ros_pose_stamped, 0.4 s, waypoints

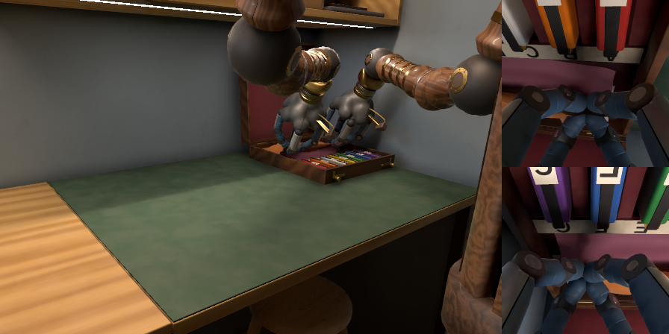R 754 -356 56, 50 6 -87, 49 81 33, 7, tips 0 -14 176, 10 -1 174, 0 12 175, -11 1 175. L 729 -175 56, 52 -8 -85, -66 59 -46, 7, tips 0 15 176, 13 2 176, -1 -12 175, -12 -1 175. Base. Camera -223 471 324, 85 -46 -28, -47 -88 3
right_pose: {position: {x: 0.7538, y: -0.3562, z: 0.0559}, orientation: {x: 0.293, y: 0.921, z: 0.106, w: 0.235}}
right_gripper: {position: 0.0067}
right_thumb: {thumb_x: 0.0000, thumb_y: -0.0144, thumb_z: 0.1761}
right_index: {index_x: 0.0096, index_y: -0.0008, index_z: 0.1738}
right_middle: {middle_x: 0.0002, middle_y: 0.0119, middle_z: 0.1748}
right_ring: {ring_x: -0.0114, ring_y: 0.0007, ring_z: 0.1747}
left_pose: {position: {x: 0.7285, y: -0.1750, z: 0.0563}, orientation: {x: -0.425, y: 0.863, z: -0.157, w: 0.224}}
left_gripper: {position: 0.0071}
left_thumb: {thumb_x: 0.0000, thumb_y: 0.0147, thumb_z: 0.1760}
left_index: {index_x: 0.0125, index_y: 0.0016, index_z: 0.1757}
left_middle: {middle_x: -0.0009, middle_y: -0.0120, middle_z: 0.1751}
left_ring: {ring_x: -0.0121, ring_y: -0.0009, ring_z: 0.1753}
base: {forward: 0.0000, left: 0.0000, turn_left: 0.000}

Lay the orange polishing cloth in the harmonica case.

right_pose: {position: {x: 0.7513, y: -0.3564, z: 0.0552}, orientation: {x: 0.293, y: 0.925, z: 0.097, w: 0.222}}
right_gripper: {position: 0.0000}
right_thumb: {thumb_x: 0.0000, thumb_y: -0.0103, thumb_z: 0.1738}
right_index: {index_x: 0.0069, index_y: -0.0002, index_z: 0.1716}
right_middle: {middle_x: -0.0005, middle_y: 0.0072, middle_z: 0.1724}
right_ring: {ring_x: -0.0065, ring_y: 0.0000, ring_z: 0.1721}
left_pose: {position: {x: 0.7259, y: -0.1753, z: 0.0558}, orientation: {x: -0.429, y: 0.866, z: -0.153, w: 0.207}}
left_gripper: {position: 0.0000}
left_thumb: {thumb_x: 0.0000, thumb_y: 0.0116, thumb_z: 0.1742}
left_index: {index_x: 0.0059, index_y: -0.0002, index_z: 0.1722}
left_middle: {middle_x: 0.0001, middle_y: -0.0068, middle_z: 0.1718}
left_ring: {ring_x: -0.0063, ring_y: 0.0001, ring_z: 0.1721}
